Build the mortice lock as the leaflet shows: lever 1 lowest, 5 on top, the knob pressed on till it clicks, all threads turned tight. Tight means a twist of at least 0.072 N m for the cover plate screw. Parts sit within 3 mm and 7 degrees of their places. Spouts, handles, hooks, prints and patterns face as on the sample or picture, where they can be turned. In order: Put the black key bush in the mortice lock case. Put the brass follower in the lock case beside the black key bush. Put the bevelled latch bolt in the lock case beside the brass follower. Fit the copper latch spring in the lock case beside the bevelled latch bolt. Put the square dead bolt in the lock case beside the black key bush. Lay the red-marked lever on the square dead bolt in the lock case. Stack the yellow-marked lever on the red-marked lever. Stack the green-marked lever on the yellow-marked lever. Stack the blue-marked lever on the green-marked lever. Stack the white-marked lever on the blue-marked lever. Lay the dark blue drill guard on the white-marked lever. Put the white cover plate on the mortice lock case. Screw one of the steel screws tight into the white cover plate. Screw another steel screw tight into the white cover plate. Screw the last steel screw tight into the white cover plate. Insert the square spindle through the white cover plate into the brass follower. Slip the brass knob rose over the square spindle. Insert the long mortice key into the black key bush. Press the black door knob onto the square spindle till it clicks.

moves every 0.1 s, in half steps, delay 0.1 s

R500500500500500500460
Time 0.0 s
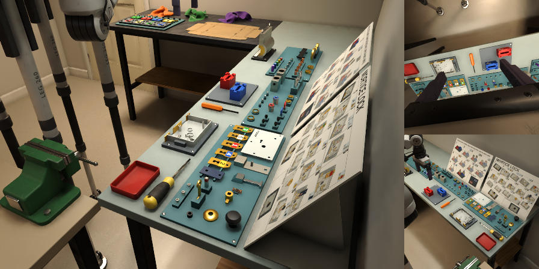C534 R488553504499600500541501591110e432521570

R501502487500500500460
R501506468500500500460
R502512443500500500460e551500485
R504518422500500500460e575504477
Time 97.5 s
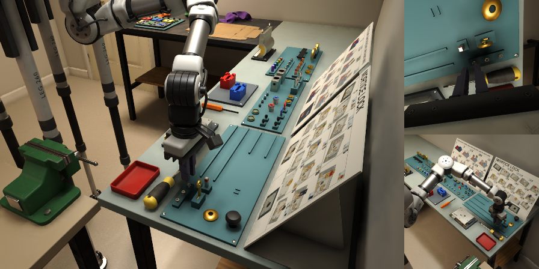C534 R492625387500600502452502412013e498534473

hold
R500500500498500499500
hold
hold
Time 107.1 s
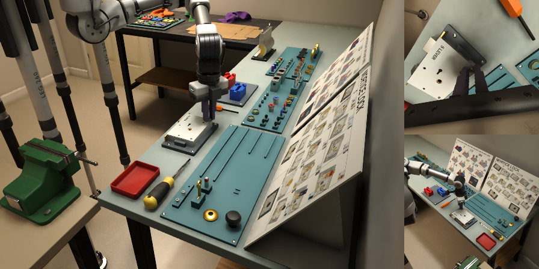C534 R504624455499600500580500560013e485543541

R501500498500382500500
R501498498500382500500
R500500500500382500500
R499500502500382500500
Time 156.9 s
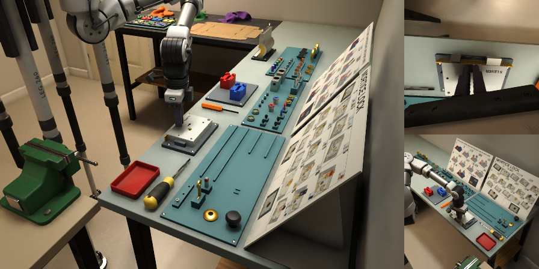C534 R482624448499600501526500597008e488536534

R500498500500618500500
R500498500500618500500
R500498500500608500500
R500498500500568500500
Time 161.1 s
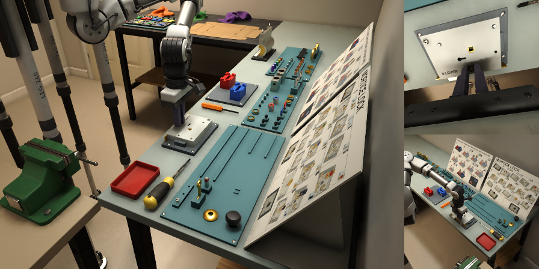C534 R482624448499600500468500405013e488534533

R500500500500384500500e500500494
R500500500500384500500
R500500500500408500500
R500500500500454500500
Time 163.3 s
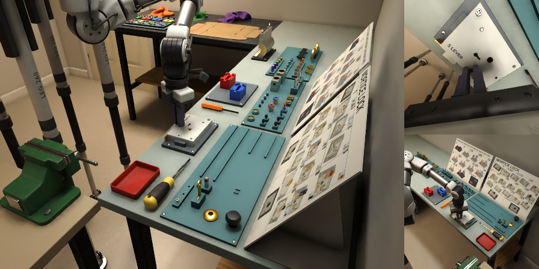C534 R482624448499600501559501419008e488533533

hold
R500500500500526500500
R500500500500572500500
R500500500500604500500
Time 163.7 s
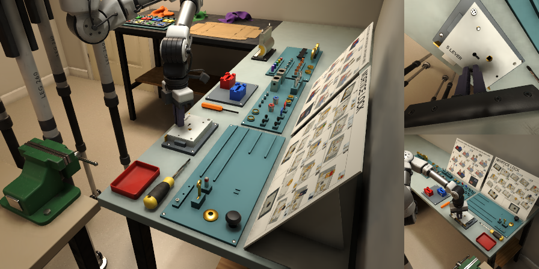C534 R482624448499600501547501412008e488533533

R500500500500614500500
R500500500500616500500
R500500500500618500500
R500500500500618500500
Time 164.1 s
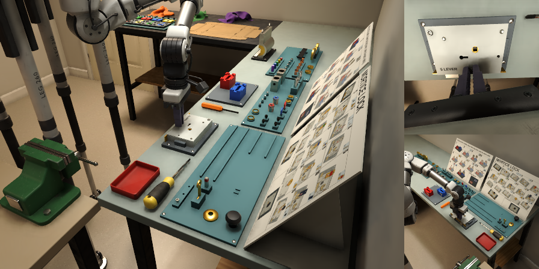C534 R482624448499600501465500406008e488533533

R500500500500616500500
R500500500500616500500
R500500500500616500500
R500500500500616500500
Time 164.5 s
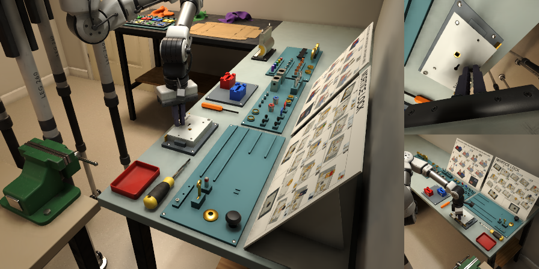C534 R482624448500600501406500467008e488534533

R500500500500618500500e501510503
R500500500502618501500
R500498500502616501500
R500498500500616500500
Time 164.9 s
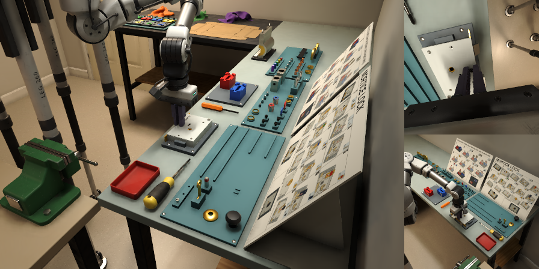C534 R482624448500600501414499551008e489535534

R500498500499616502500
R500498500499618502500
R500498500500618500500
R500498500500616500500
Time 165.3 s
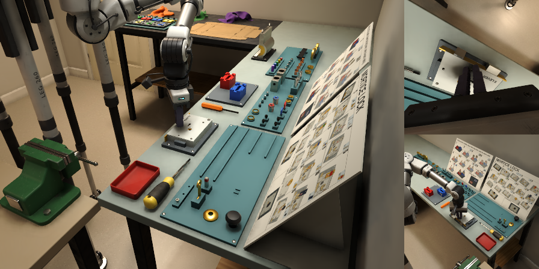C534 R482624448499600501483499599008e488536534

R500498500500616500500
R500498500500616500500
R500498500500618500500
R500498500500618500500
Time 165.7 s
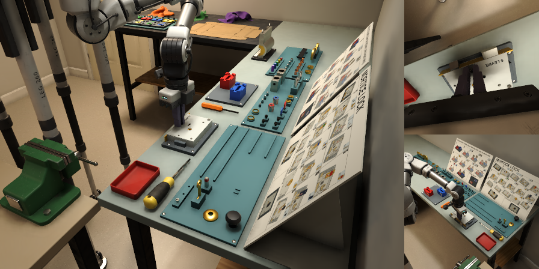C534 R482624448499600501564500577008e488536534

R500498500500616500500
R500498500500590500500
R500498500500544500500
R500498500500512500500
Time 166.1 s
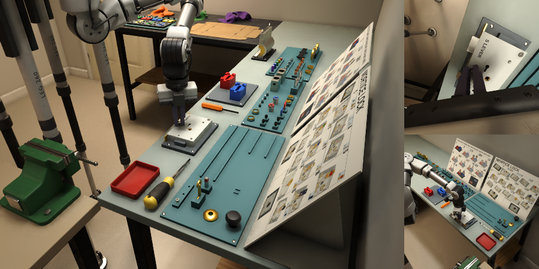C534 R482624448499600501599501515008e489536534

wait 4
R500496500
hold
hold
R500496500500500500510
R500496500500500500505
hold
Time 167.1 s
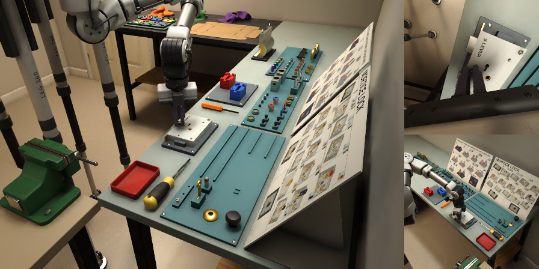C534 R482624448499600501599501513008e489536534

hold
R500500500500474500500
R500502500500428500500
R500502500500396500500e500504500
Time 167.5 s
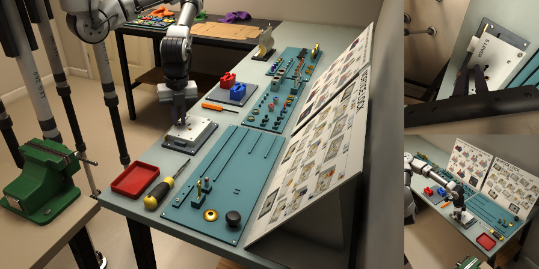C534 R482624448499600501596500528013e488536534

R500502500500386500500
R500500500500384500500
R500500500500382500500
R500500500500382500500
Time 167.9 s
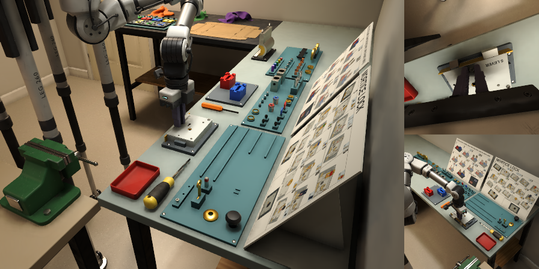C534 R482624448499600501543500590013e488536534

R500500500500384500500
R500500500500384500500e500502500
R500500500500384500500
R500500500500384500500
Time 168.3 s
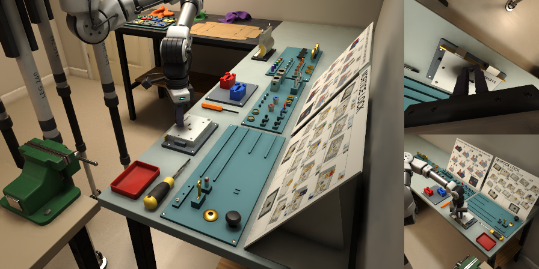C534 R482624448499600501459499591013e488536534

R500500500500382500500
R500500500501382498500
R500500500501384498500
R500500500500384500500
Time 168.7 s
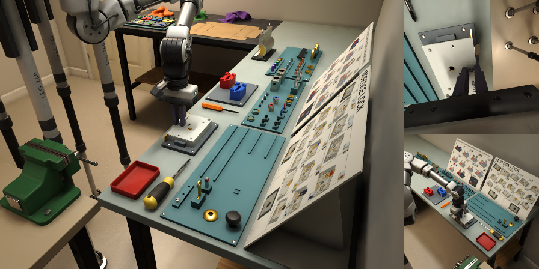C534 R482624448500600501404499527013e488535533

R500500500500384500500e500504504
R500500500500384500500
R500500500500384500500
R500500500501382498500
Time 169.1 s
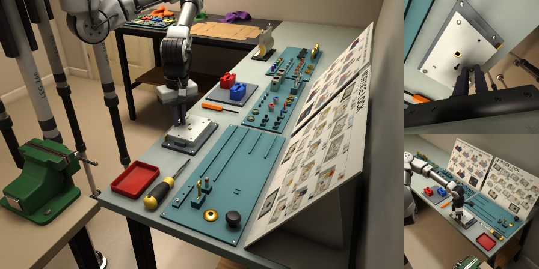C534 R482624448499600501417500444013e488535533

R500500500501382498500
R500500500500384500500
R500500500500384500500
R500500500500384500500
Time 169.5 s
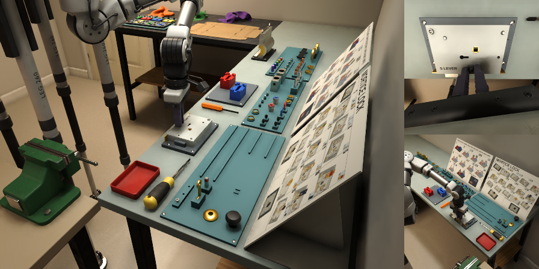C534 R482624448499600501489501401013e488533533

R500500500501384498500e501500498
R500500500501408498500
R500500500500456500500
R500500500500488500500
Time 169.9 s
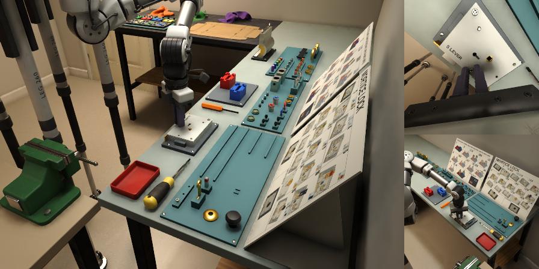C534 R482624448500600501558501418013e488533533

hold
hold
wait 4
R500502500
hold
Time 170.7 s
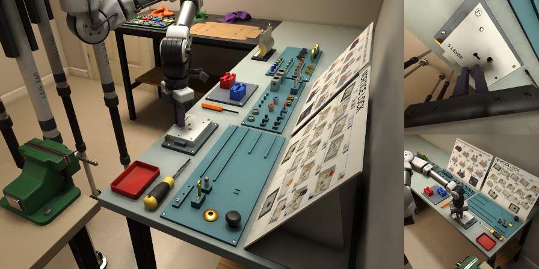C534 R482624448500600501559501419013e488533533

hold
hold
R500500500500500500487
hold
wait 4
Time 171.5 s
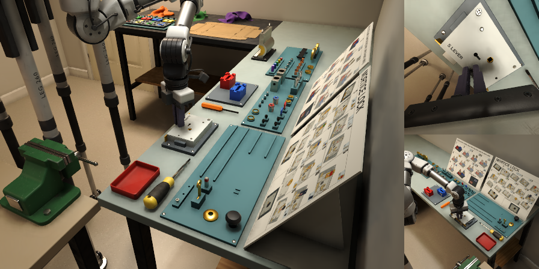C534 R482625448499600501559501419008e488533532

R500500500500526500500
R500500500500572500500
R500500500499606502500
R500500500499616502500
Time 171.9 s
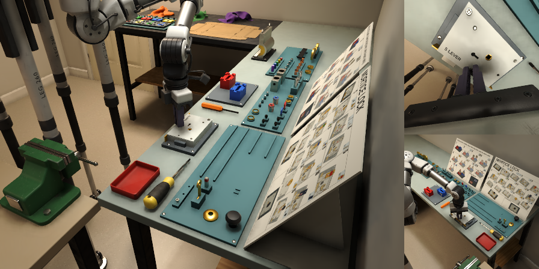C534 R482625448500600501538501407008e488533533

R500500500500616500500
R500500500500616500500
R500500500500616500500
R500500500499616502500
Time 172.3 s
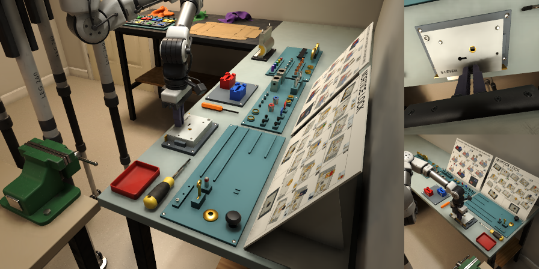C534 R482625448500600501454501411008e488534533

R500500500499618502500
R500498500500618500500
R500498500500616500500
R500498500500616500500
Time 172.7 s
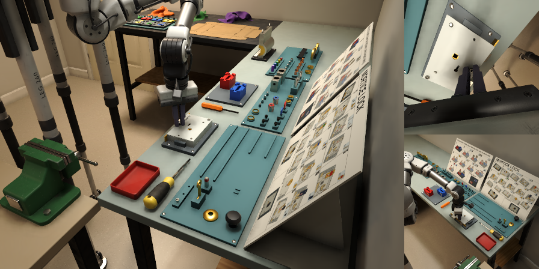C534 R482625448500600501402500478008e488535533

R500498500500616500500
R500498500499616502500
R500498500499618502500
R500498500500618500500
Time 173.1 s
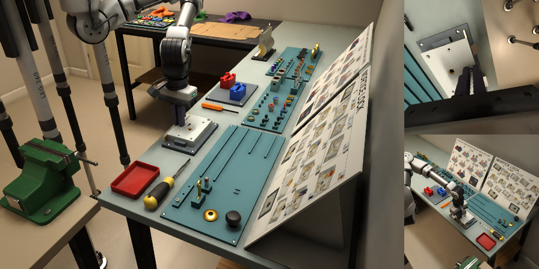C534 R482625448499600501420499560008e488535534

R500498500500616500500
R500498500500616500500
R500498500500616500500
R500498500500618500500
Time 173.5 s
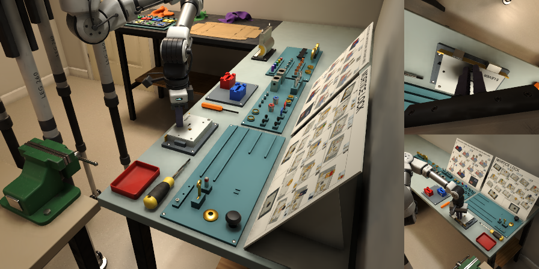C534 R482625448499600501494499600008e488536534

R500498500500618500500
R500498500500616500500
R500498500500616500500
R500498500500618500500
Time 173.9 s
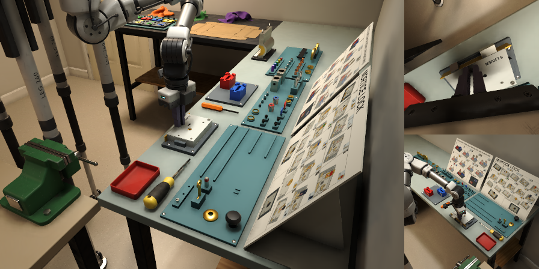C534 R482625448499600501572500569008e488536534

R500498500500592500500
R500498500500544500500
hold
hold
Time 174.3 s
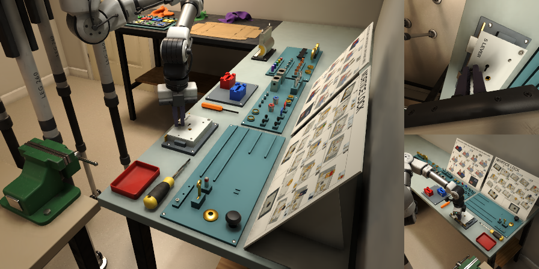C534 R482625448499600501599501513008e488537534

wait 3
R500496500
hold
hold
R500496500500500500510
R500496500500500500505
hold
hold
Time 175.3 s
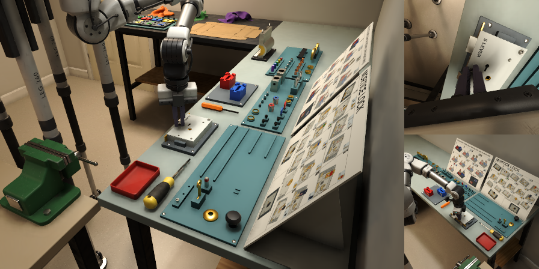C534 R482625448499600501599501513012e488536534

R500500500500474500500
R500502500500428500500
R500502500501396498500
R500500500501386498500
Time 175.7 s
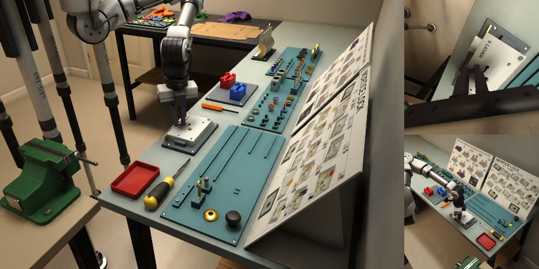C534 R482624448499600501593501537013e488536534

R500500500500384500500e500504504
R500500500499384502500
R500500500500382500500
R500500500500382500500
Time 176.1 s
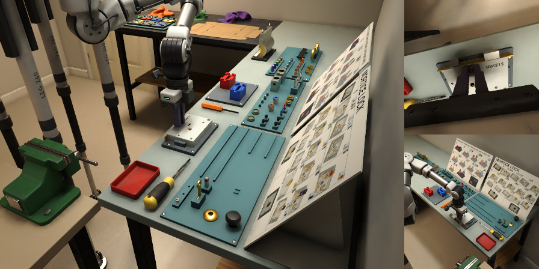C534 R482624448499600501533499594013e488536534

R500500500500384500500
R500500500500384500500
R500500500500384500500
R500500500500384500500
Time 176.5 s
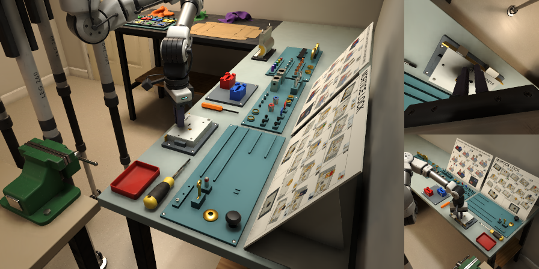C534 R482624448499600501449499586013e488535534

R500500500501382498500e501500498
R500500500501382498500
R500500500500384500500
R500500500500384500500
